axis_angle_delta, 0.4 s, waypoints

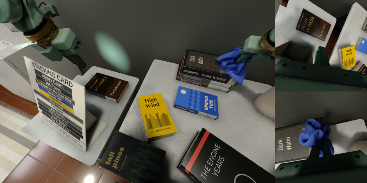R 681 -366 901, 49 -11 -87, -22 -98 0, 11. L 506 249 944, 29 -20 -93, -4 -98 20, 0. Base. Head 9 52. Camera 223 11 1191, 61 9 -78, 15 -99 0

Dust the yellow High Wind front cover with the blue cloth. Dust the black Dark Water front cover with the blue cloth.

right position: -0.1 0.1 -2.6; rotation: 0.48 -0.35 0.81 0.6; gripper: 0.6
left position: 0.0 0.0 0.0
